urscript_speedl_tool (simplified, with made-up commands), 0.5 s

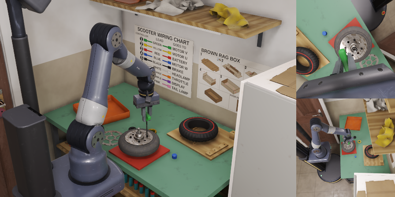R -15 872 1509, 0 100 0, -92 0 -39, 15. Base. Camera 1060, 0 45 89, 100 1 0

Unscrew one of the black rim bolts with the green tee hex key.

speedl(in_tool([0.001, -0.002, 0.015, 0.01, 0.00, 0.28]), a=5)
rq_move(255)
set_base([0.000, 0.000, 0.000])
